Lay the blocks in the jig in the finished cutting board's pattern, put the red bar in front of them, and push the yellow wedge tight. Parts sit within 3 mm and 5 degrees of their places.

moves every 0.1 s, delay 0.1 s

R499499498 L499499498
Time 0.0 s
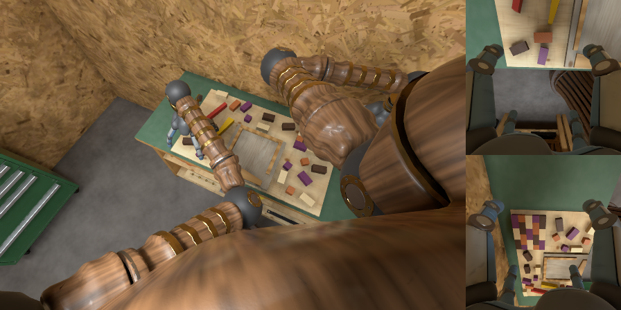C565 R630685361500600500407500463195t500390679i609500679m500609679r391500679e527605367 L449698364500600500593500538195t500610679i610500679m500390679r390500679e499634272

Li503500499r497500499
Li513500495r487500495
L500499499i523500489r477500489
Li529500483r471500483
Li523500484r477500484
Li512500490r488500490
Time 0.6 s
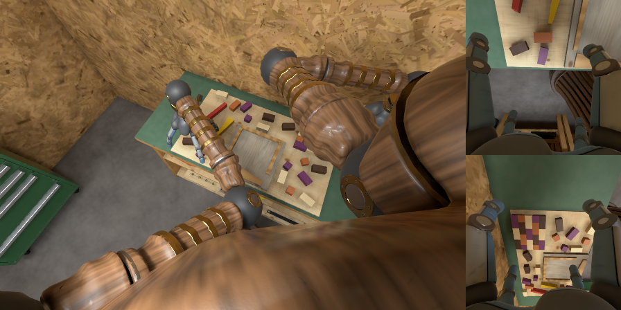C565 R630685360500600500407500463195t500390679i609500679m500609679r391500679e527605367 L449698364500600500593500538195t500610679i637500665m500390679r363500665e499634272

Li505500495r495500495
Li505500496r495500496
Li505500496r495500496
hold
L498498500i503500497r497500497
L497497502501501500500
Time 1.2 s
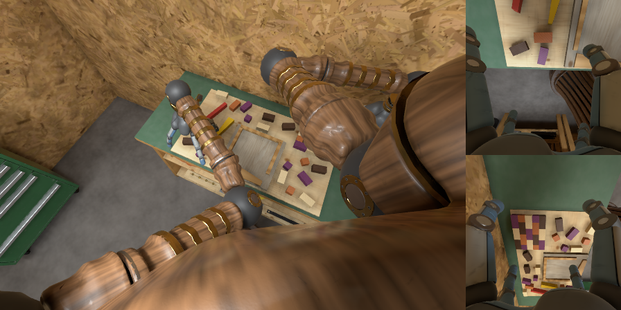C565 R630685360500600500407500463195t500390679i609500679m500609679r391500679e527605367 L449697364500600500593500538195t500610679i645500659m500390679r355500659e499634272

L496495505502502500500
L495493507502503500500e494501507
L494491509503503500500e492501508
L492490512503504500500e491501509
L491488514504505500500e490501511
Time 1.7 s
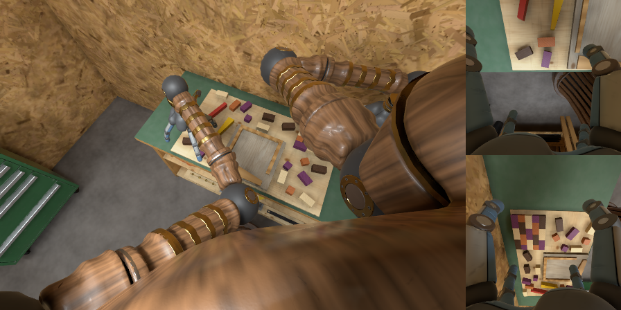C565 R630685360500600500407500463195t500390679i609500679m500609679r391500679e527605367 L446694368500600503594499533195t500610679i646500657m500390679r354500657e497634274

L490486515504506501500e489501511
L488484516504506501500e487501512
L487484518505507501500e485501513
L486483519505508501500e484502513
L486481519505509502500e483502514
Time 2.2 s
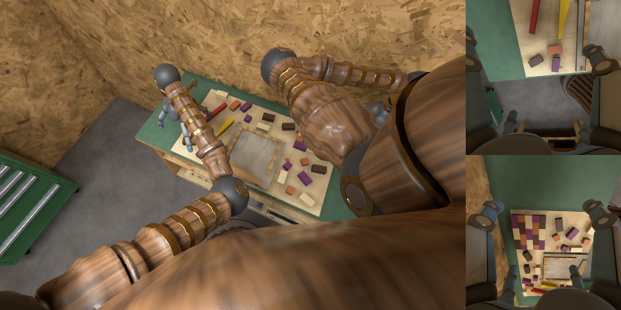C565 R630685360500600500407500463195t500390679i609500679m500609679r391500679e527605367 L440686379499599510598499521195t500610679i646500657m500390679r354500657e491635280

L485480519505510502500e482502513
L484480519506510502500e481502513
L483480518505511503500e479502513
L483480518505512504500e478503513
L483480518505512504500e477503513
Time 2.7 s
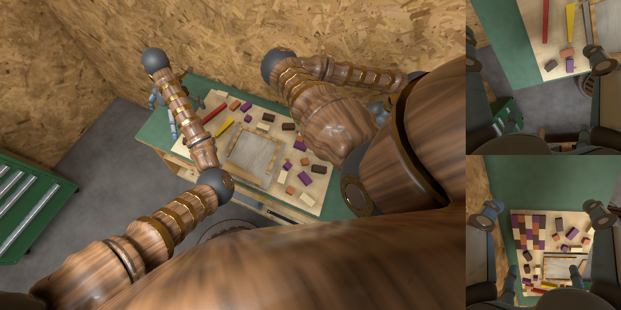C565 R630685360500600500407500463195t500390679i609500679m500609679r391500679e527605367 L432676390496598519600503501195t500610679i646500657m500390679r354500657e481637286

L483481516504512504500e476503512
L483482514504513505500e475503511
L484484513504514505500e474503509
L484485512503515505500e473503509
L484488510502516506500e472504509
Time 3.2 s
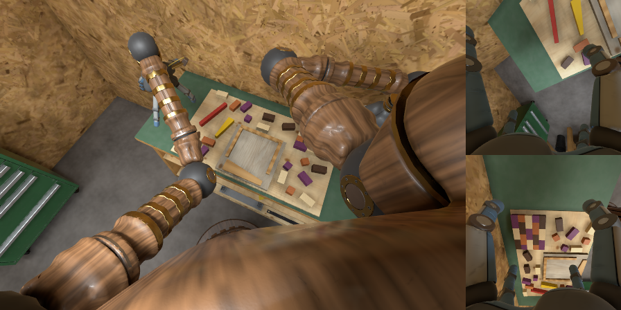C565 R630685360500600500407500463195t500390679i609500679m500609679r391500679e527605367 L423666399493596526596513477195t500610679i646500657m500390679r354500657e468639292

L485490508501516506500e472504507
L486492506501515506500e472504505
L486495504500515506500e472504504
L487498501499516506500e472504503
L487501500498517505500e472504502
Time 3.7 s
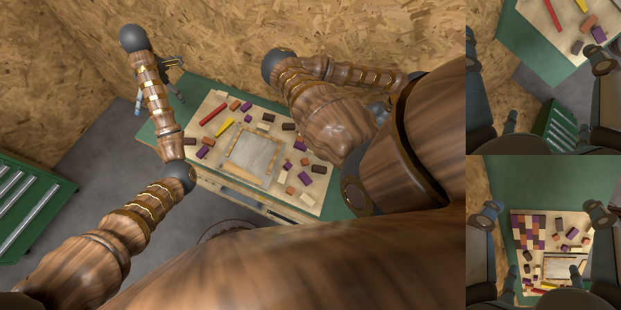C565 R630685360500600500407500463195t500390679i609500679m500609679r391500679e527605367 L416662404490595529583524449195t500610679i646500657m500390679r354500657e453642294

L488505498497517505500e472504501
L489507496497516505500e473504499
L489508494496516505500e474504498
L488510492496515504500e474503498
L487510492496513502500e475502498
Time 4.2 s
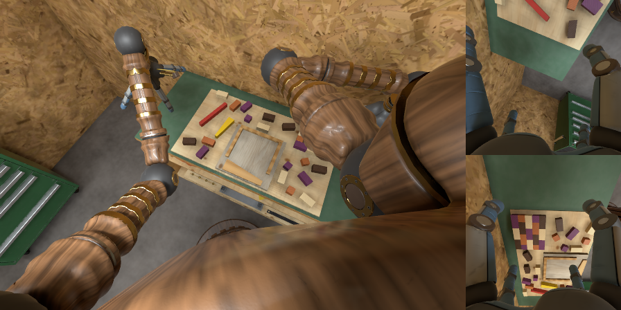C565 R630685360500600500407500463195t500390679i609500679m500609679r391500679e527605367 L410666403488596525560527425195t500610679i646500657m500390679r354500657e439645293

L486510491496511501500e476502498
L486511489496510501500e476502497
L487511489496510501500e477501496
L487511488496510500500e479501496
L488512486495509499500e480501496
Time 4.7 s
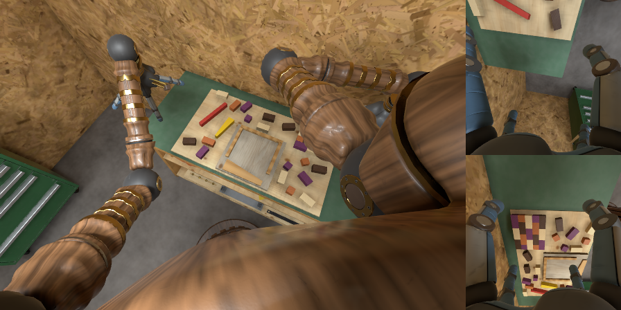C565 R631685360500600500407500463195t500390679i609500679m500609679r391500679e528605367 L403672398490597520542522412195t500610679i646500657m500390679r354500657e426647290

L489513485495509499500e480501495
L489513486496509499500e482501495
L490514486496508499500e483501495
L491513485495507499500e484501495
L492512485495507499500e485500495
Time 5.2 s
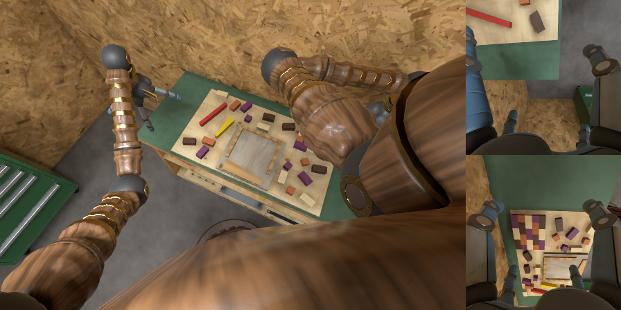C565 R631685360500600500407500463195t500390679i609500679m500609679r391500679e528605367 L398680391494599513527514405195t500610679i646500657m500390679r354500657e416649286

L493512485496507499500e487500495
L494512485496507499500e488500495
L494511486496506498500e489500496
L495510487497505498500e490500496
L496509488497504498500e491500497
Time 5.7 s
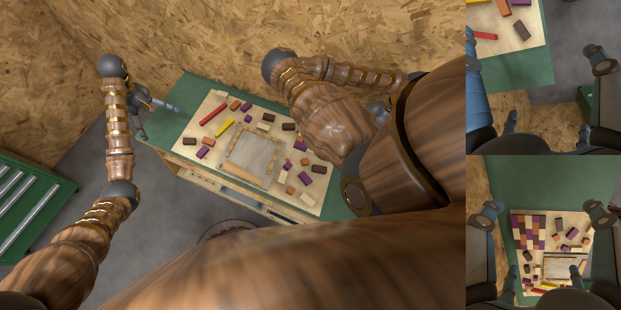C565 R631685360500600500407500463195t500390679i609500679m500609679r391500679e528605367 L395687383497600505514506401195t500610679i646500657m500390679r354500657e409651281

L496508489497504499500e492500498
L496506490498504499500e493499498
L497505491498503499500e494499499
L497504492498502499500e495498500
L499504494e496498501
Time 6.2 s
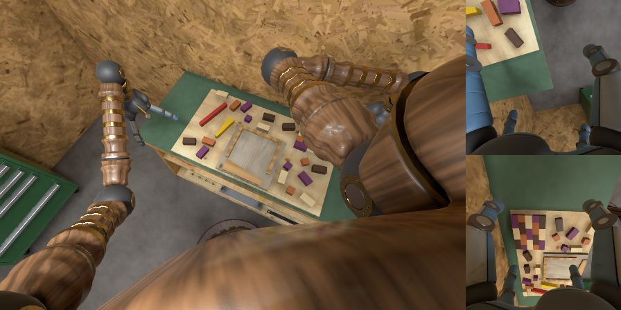C565 R631685360500600500407500463195t500390679i609500679m500609679r391500679e528605367 L393691378499600501508501400195t500610679i646500657m500390679r354500657e406652278

L499502496499501499500
L499501497
hold
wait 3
L499498497
hold
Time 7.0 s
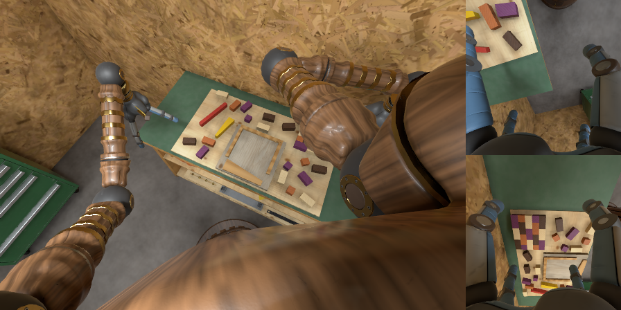C565 R631685360500600500407500463195t500390679i609500679m500609679r391500679e528605367 L393692377500600500506500400195t500610679i646500657m500390679r354500657e405652278

hold
hold
hold
Le490496501
Le481494499
Le479493499
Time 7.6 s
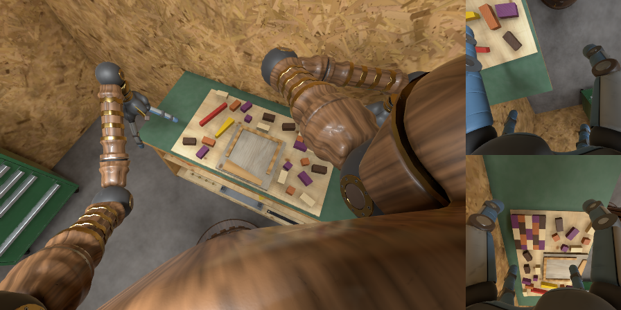C565 R631685360500600500407500463195t500390679i609500679m500609679r391500679e528605367 L393692377500600500506500400195t500610679i646500657m500390679r354500657e403652277

Le479492500
Le478491500
R500499499 Le478490500
Le478489500
Le477488501
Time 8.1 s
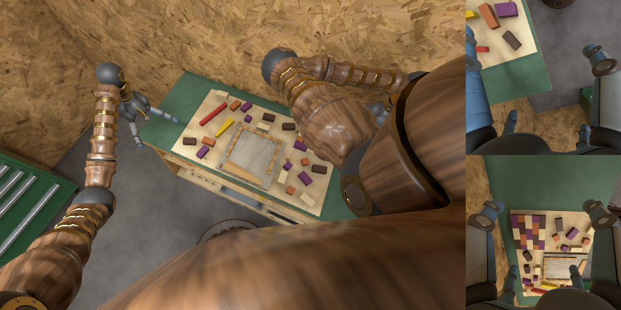C565 R631685360500600500407500463195t500390679i609500679m500609679r391500679e528605367 L393692377500600500506500400195t500610679i646500657m500390679r354500657e392648276

Le477487501
Le477485502
Le477484502
Le477483503
Le477481503
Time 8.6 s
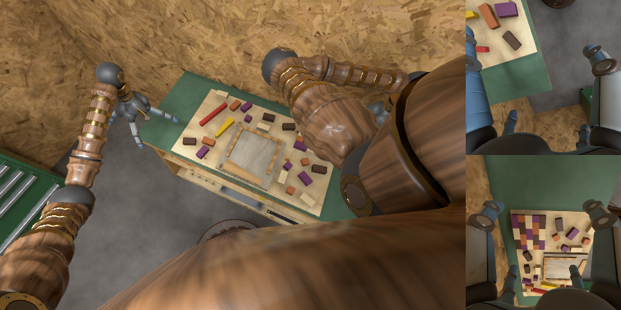C565 R631685361500600500407500463195t500390679i609500679m500609679r391500679e528605367 L393692377500600500506500400195t500610679i646500657m500390679r354500657e380642275

Le477479504
Le477478505
Le478477505
L499499498e479475506
Le480474507
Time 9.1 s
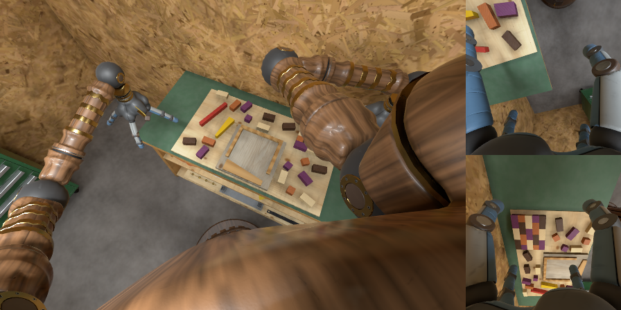C565 R631685360500600500407500463195t500390679i609500679m500609679r391500679e528605367 L393692377500600500506500400195t500610679i646500657m500390679r354500657e368631276

Le481473508
Le482471509
Le484471509
Le488476508
L499499498
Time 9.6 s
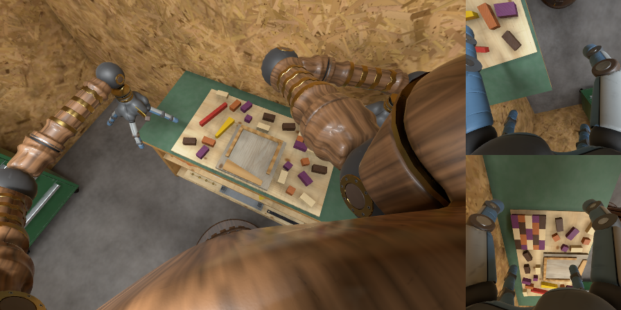C565 R631685360500600500407500463195t500390679i609500679m500609679r391500679e528605367 L393692377500600500506500400195t500610679i646500657m500390679r354500657e357617279

hold
hold
R512489486500504500500 L495494496t500498500m500502500
R524478474500508500500 L490490492t500492500m500507500
R531472466501510500500 L486486489t500488500m500512500
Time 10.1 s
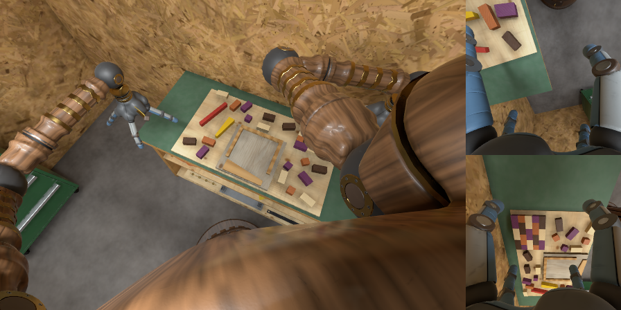C565 R633683358500600499406500465195t500390679i609500679m500609679r391500679e531604367 L393691376500600500506500400195t500609679i646500657m500391679r354500657e355613278

R532472462500511500500 L484484488t500489500m500511500
R531471459500511500500 L483483488t500492500m500511500e489491492
R529471460500511500500 L482484488t500495500m500511500
R526471459500511500500 L481484489t500495500m500511500
R525471457499511500500e538491499 L481484489t500494500m500511500
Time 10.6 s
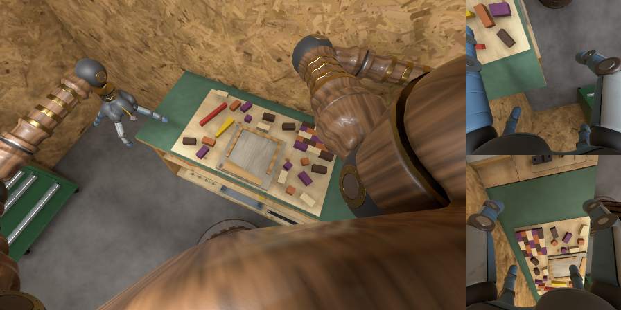C565 R650668339500600500401500484195t500390679i609500679m500609679r391500679e552598371 L384683371500600500506500400165t500594679i646500657m500408679r354500657e348610272

R523470456500511500500e538491497 L483485488t500493500m500511500
R521471456500511500500 L484486488t500492500m500511500
R518474459500510500500 L486488490t500492500m500511500
R514478465499508500500 L489490493t500492500m500512500
R507487479499505499500 L494494496t500492500m500512500
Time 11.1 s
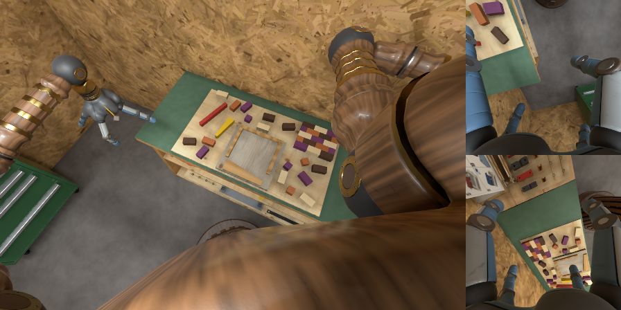C565 R662653317499600501400499505195t500390679i609500679m500609679r391500679e575591370 L375676366500600500506500400137t500582679i646500657m500425679r354500657e343608266

Lt500492500m500512500
R499499499 Lt500492500m500512500
Lt500491500m500512500
Lt500489500m500506500
Lt500488500m500505500
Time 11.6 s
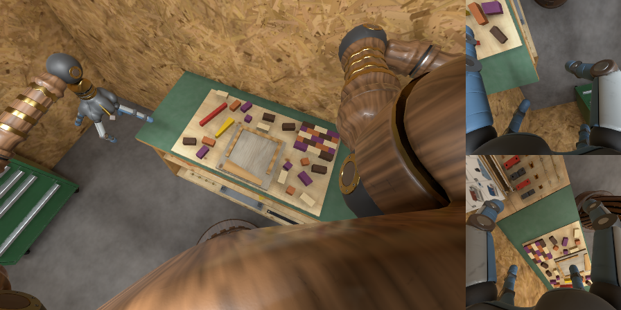C565 R664650312500600500400500509195t500390679i609500679m500609679r391500679e579590369 L374675365500600500506500400106t500569679i646500657m500443679r354500657e342607265

R500499497 Lt500488500
R500499497 L499499497t500498499m500505499
R499499497 Lt500492498i496500504m500513497r504500504
Lt500495500i500500501m500499500r500500501
Lt500494499i498500501m500504499r502500501
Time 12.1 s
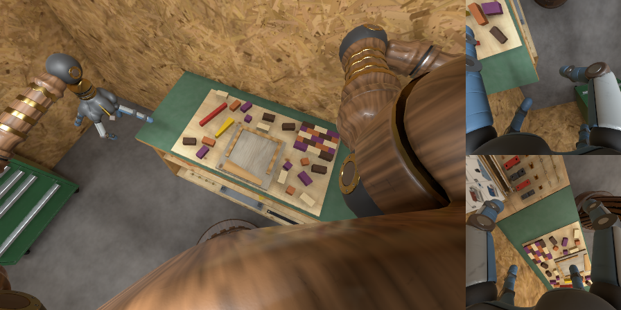C565 R664650311500600500400500509195t500390679i609500679m500609679r391500679e579590369 L374674365500600500506500400084t500556678i646500658m500452678r354500658e342607265

Lt500500501i501500499m500493501r499500499
Li503500497m500496501r497500497 B500500498
L500499498t500501501 B501501492
B501504482
Lm500499500 B502506471
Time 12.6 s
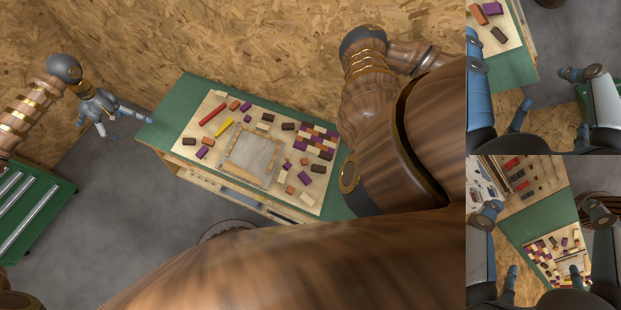C565 R664650311500600500400500509195t500390679i609500679m500609679r391500679e579590369 L374674365500600500506500400083t500552679i643500660m500449679r357500660e342607265

B503507461
B504509453
B505511444
B506512437
B506512431
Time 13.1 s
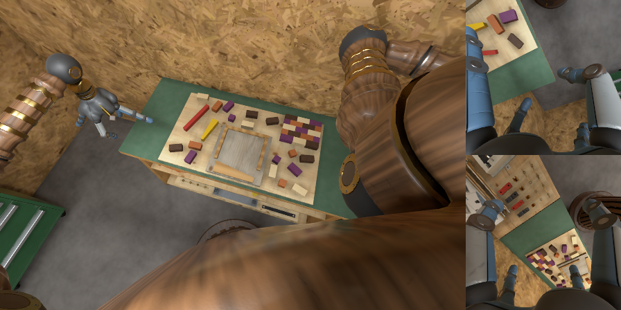C565 R664650311500600499400500509195t500390679i609500679m500609679r391500679e579590369 L374674365500600500506500400084t500552679i643500660m500448679r357500660e342607265

B506513426
B507514422
R500499498 B507515421
B507515421
B507514422
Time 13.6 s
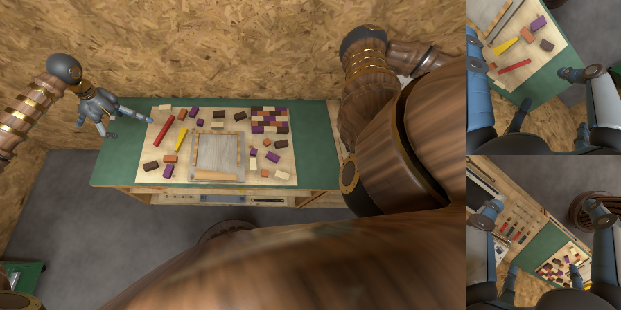C565 R664650311500600500400500509195t500390679i609500679m500609679r391500679e579590369 L374674365500600500506500400084t500552679i643500660m500448679r357500660e342607265

B507514424
B506513429
B505512434
B505510441
B504509449
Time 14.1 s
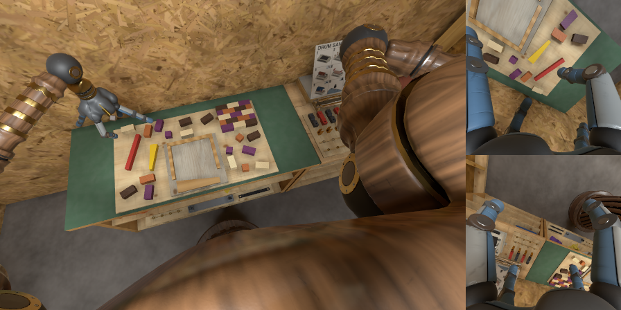C565 R664650311500600500400500509195t500390679i609500679m500609679r391500679e580590369 L374674365500600500506500400084t500552679i643500660m500448679r357500660e342607265

B503508459
B502506468
B502504478
B501502489
hold
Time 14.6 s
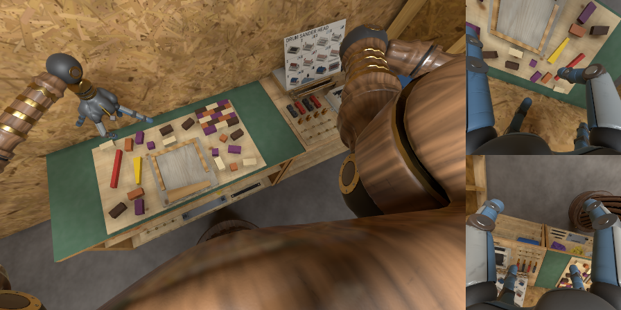C565 R664650311500600500400500509195t500390679i609500679m500609679r391500679e580590369 L374674365500600500506500400084t500552679i643500660m500448679r357500660e342607265

hold
hold
hold
R499501498 L499501498
R499504498e497506501 L499505498e501505503
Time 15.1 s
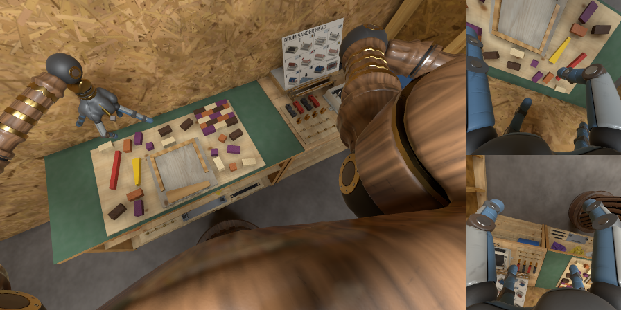C565 R664650311500600500400500509195t500390679i609500679m500609679r391500679e579590369 L374674365500600500506500400084t500552679i643500660m500448679r357500660e342607265

R499509499e497511501 L499510499e501511503
R499515499e497516501 L500515499e501516503
R500519499e497520501 L500519499e502519503
R500524498e497523500 L500524498e502522502
R499525498e496523501 L499525498e502523502
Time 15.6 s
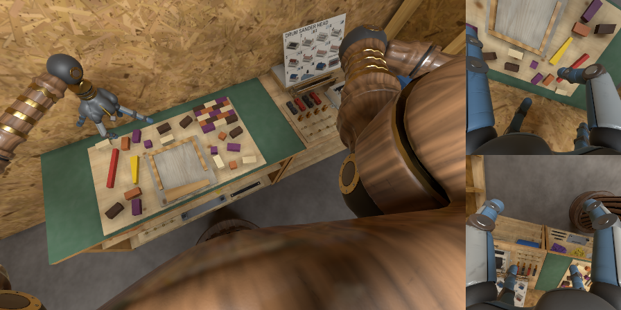C565 R664651311500600500400500509195t500390679i609500679m500609679r391500679e579589369 L374675365500600500506500400084t500552679i643500660m500448679r357500660e342606265

R499523498e496522501 L499523498e502523502
R499519498e497520501 L499519499e501520503
R499518498e497520501 L499519499e501519503
R499519499e497521501 L499520498e501520503
R500520499e497522501 L500521498e501521503
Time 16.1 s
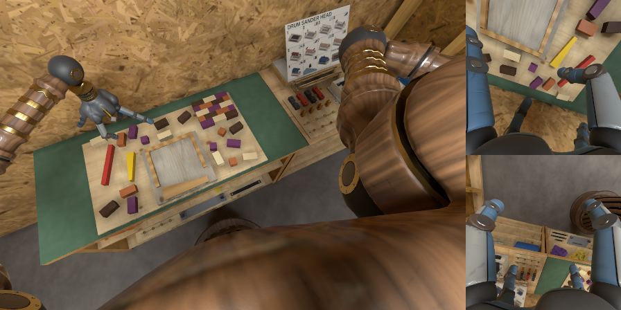C565 R664652311500600500400500509195t500390679i609500679m500609679r391500679e579590369 L374676365500600500506500400084t500552679i643500660m500448679r357500660e343607265

R500521499e497522501 L500521499e501522503
R499521498e497522501 L500521499e502522503
R499519498e497521501 L499519498e501520503
R499518498e497521501 L499519498e501520502
R499519498e497521501 L499519498e501520503
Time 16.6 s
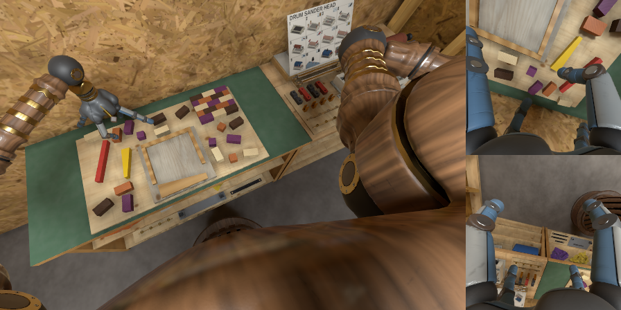C565 R664652311500600500400500509195t500390679i609500679m500609679r391500679e579590369 L374676365500600500506500400084t500552679i643500660m500448679r357500660e343606265

R499521499e497521501 L500521499e502521503
R500520499e497520501 L500520499e502521503
R500518499e497520501 L500519499e501520503
R500519498e497521501 L499520498e501520502
R499519498e497520501 L499519498e501519502
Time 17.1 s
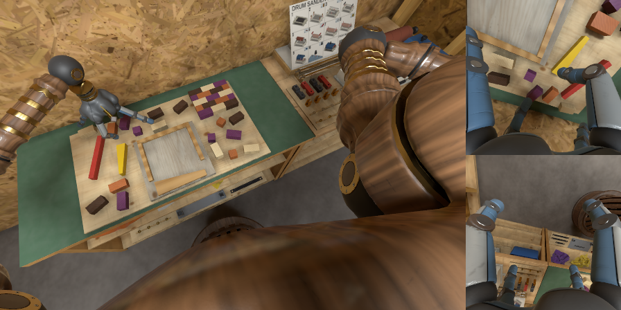C565 R664652311500600500400500509195t500390679i609500679m500609679r391500679e579589369 L374676365500600500506500400084t500552679i643500660m500448679r357500660e343607265

R499518498e497519501 L499518499e501519503
R499516499e497519501 L500516499e500518503
R499512499e498517501 L500512499e500516503
R500506499e498510501 L499506499e500510503
L499502498
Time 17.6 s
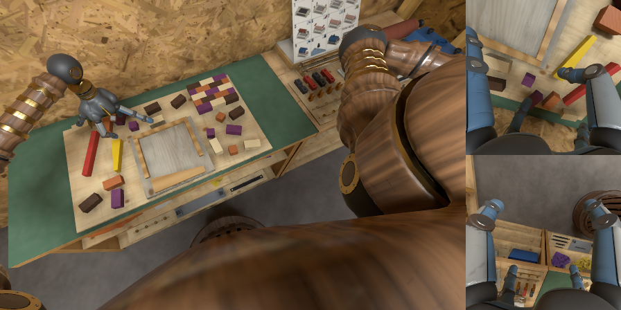C565 R664650311500600500400500509195t500390679i609500679m500609679r391500679e579589369 L374674365500600500506500400084t500552679i643500660m500448679r357500660e342606265

hold
R499500498
hold
hold
L492502514
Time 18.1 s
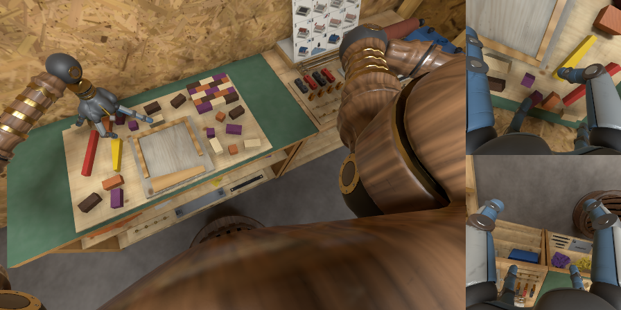C565 R664650311500600500400500509195t500390679i609500679m500609679r391500679e579590369 L374674365500600500506500400084t500552679i643500660m500448679r357500660e342607265

L483505529
L478506540
L476509544e517487538
L476516541501499501500e520489538
L479524535e523496534
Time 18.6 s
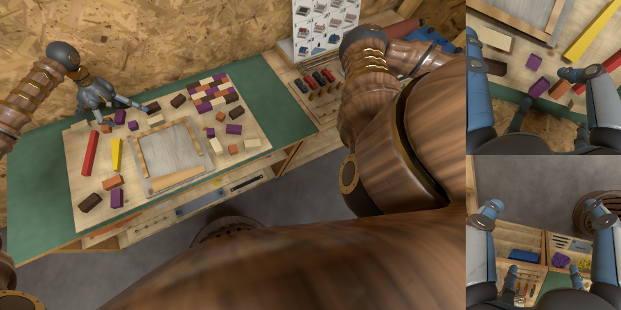C565 R664650311500600500400500509195t500390679i609500679m500609679r391500679e579590369 L364678383501600499506499400084t500552679i643500660m500448679r357500660e348603278

L487530521
L494530508
L498520501
L499507499
hold
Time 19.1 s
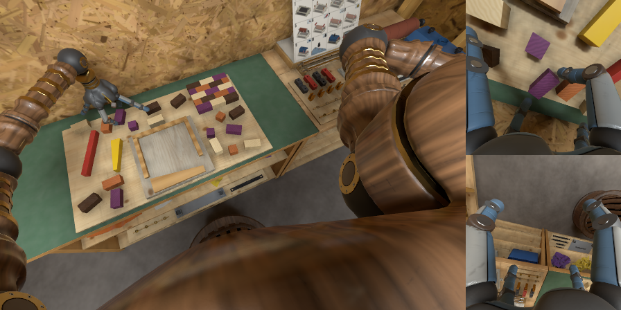C565 R664650311500600500400500509195t500390679i609500679m500609679r391500679e579590369 L359691391500600499507499400084t500552679i643500660m500448679r357500660e356605288

hold
hold
hold
L499500499
L499501499
L500500499
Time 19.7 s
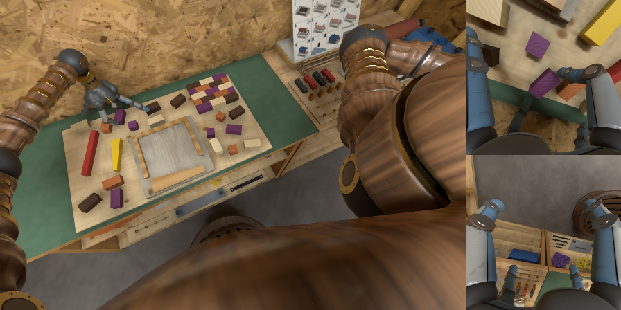C565 R664650311500600500400500509195t500390679i609500679m500609679r391500679e579590369 L359691391500600500507500400084t500552679i643500660m500448679r357500660e356605288

hold
L500499499
hold
L499504499
L499513498500499500500
L500515498500498500500
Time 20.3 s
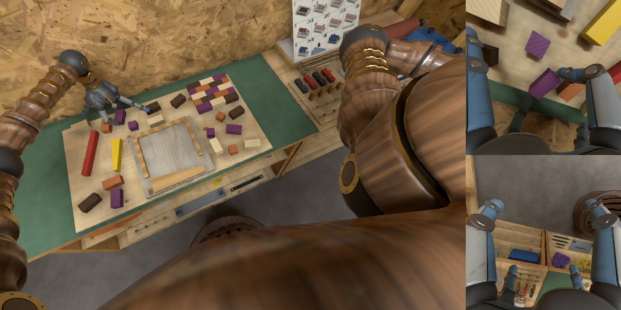C565 R664650311500600500400500509195t500390679i609500679m500609679r391500679e579590369 L358693392500600500507500400084t500552679i643500660m500448679r357500660e356605288

L500509498
L499502499
hold
hold
L500500498t500497500i503500498m500503500r497500498
Lt500491500m500508500
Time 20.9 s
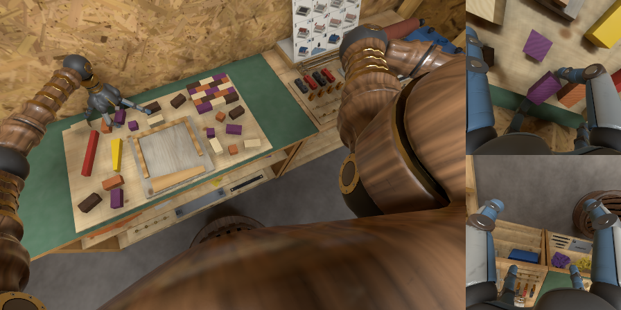C565 R664650311500600500400500509195t500390679i609500679m500609679r391500679e579590369 L359697392500600500509500400084t500552679i644500660m500448679r356500660e358607288

Lt500488500m500512500
Lt500488500m500512500
Lt500499499m500502499
Lt500496497i496500503m500508496r504500503
Lt500491495i492500506m500515493r508500506
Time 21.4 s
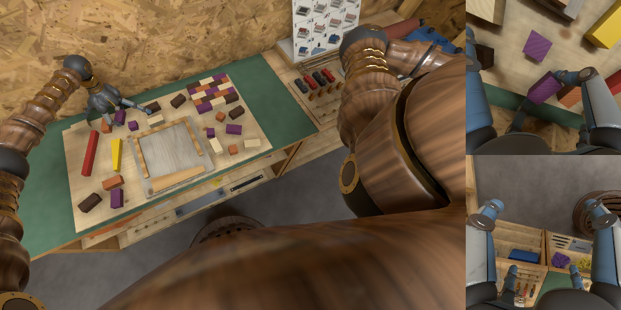C565 R664650311500600500400500509195t500390679i609500679m500609679r391500679e579590369 L359697391500600500509500400069t500543680i646500658m500455680r354500658e358607288

L500496499t500488495i492500506m500517493r508500506
L501479498501501500500t500487495i492500506m500517494r508500506e494491501
L504462497501503500500i492500506r508500506e489484499
L520457493500511499500i492500505r508500505e489484498
L539464489499519499500i492500505r508500505e493490498
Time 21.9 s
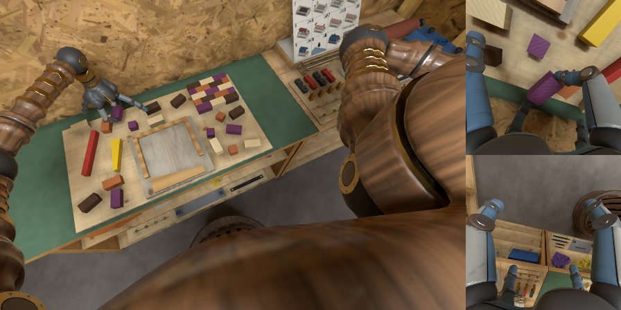C565 R664650311500600500400500509195t500390679i609500679m500609679r391500679e579590369 L361687391500600501505501400066t500543678i633500667m500457678r367500667e355604286

L552478486499525500500t500488496i492500505r508500505e498496500
L558490484500528500500i493500504r507500504e502500503
L561497484500530499500i493500504r507500504e505502505
L561499484499530499500i493500504r507500504e509502509
L560499484499530499500e511502512
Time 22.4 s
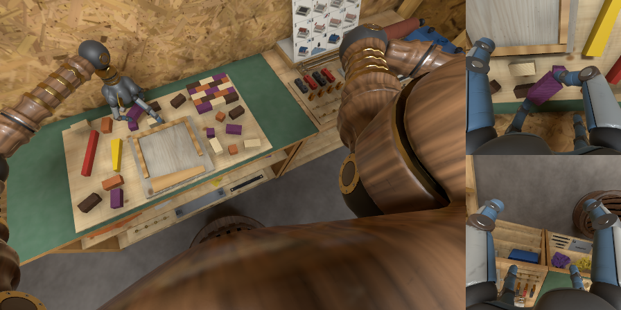C565 R664650311500600500400500509195t500390679i609500679m500609679r391500679e579590369 L390678384500600501456501410066t500543678i622500673m500457678r378500673e352602285

L560500483499530499500i494500503r506500503e512501514
L561501483499530499500e514500516
L558503485500529500500e517500518
L548508487500524500500e517504515
L535512490500517499500e515506512
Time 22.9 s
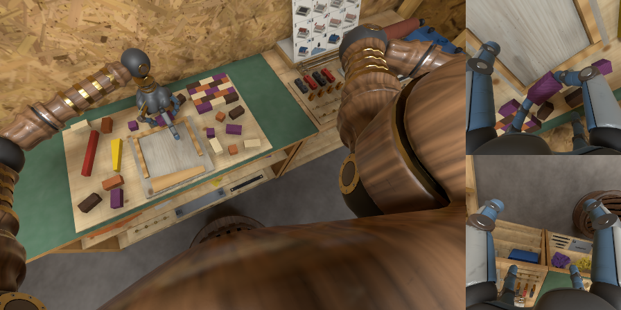C565 R664650311500600500400500509195t500390679i609500679m500609679r391500679e579590369 L422679376499600501415500447066t500543678i616500677m500457678r384500677e358602292

L518509494500509499500
L505504497
hold
hold
hold
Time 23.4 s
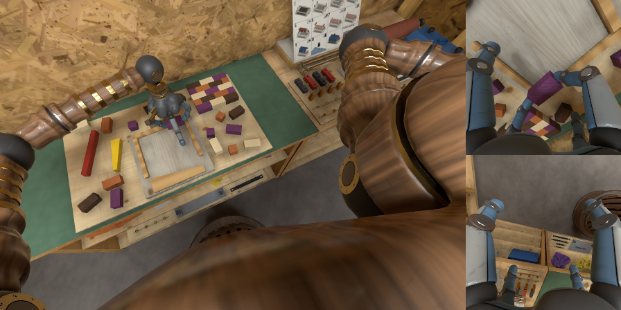C565 R664650311500600500400500509195t500390679i609500679m500609679r391500679e579590369 L429683374500600500410500457066t500543678i615500677m500457678r384500677e362604295

hold
L499510500500499499500t500490497m500513496
L499521501t500492498m500511497
L500522501t500494498m500509497
L500515502m500508498
L501509503t500495498i501500499m500507498r499500500
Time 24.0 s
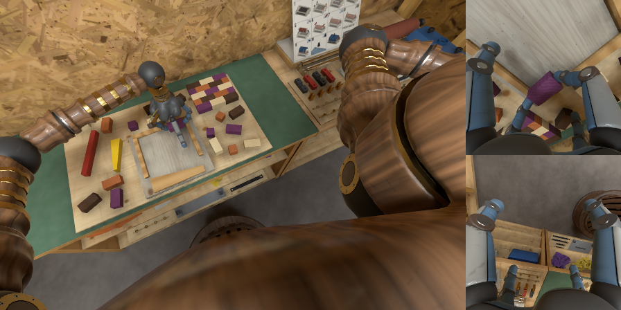C565 R664650311500600500400500509195t500390679i609500679m500609679r391500679e579590369 L429690375501600500410501456067t500543679i615500677m500456679r384500677e363607294

L501504504i503500499m500506498r497500499
L501501502t500495499i505500498m499505499r495500498
Li506500497m497503500r494500497
Li506500497r494500497
Lt500495498i505500497r495500497
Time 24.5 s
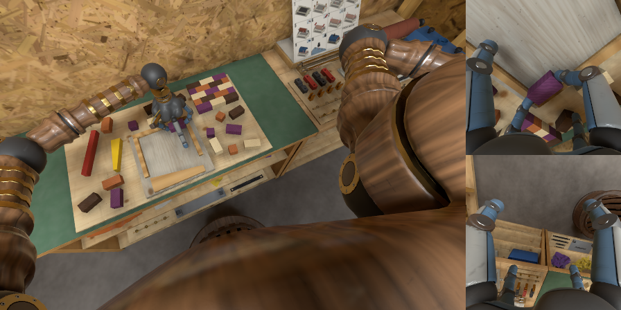C565 R664650311500600500400500509195t500390679i609500679m500609679r391500679e579590369 L430692377501600500410501456068t500545679i620500675m502457678r380500675e365608295

Li504500498r496500498
Li503500498r497500498
hold
Lt500496499m498502500
L499500499t500499500i500500501m500501500
L499499498t500501500i499500501m500499500r501500501
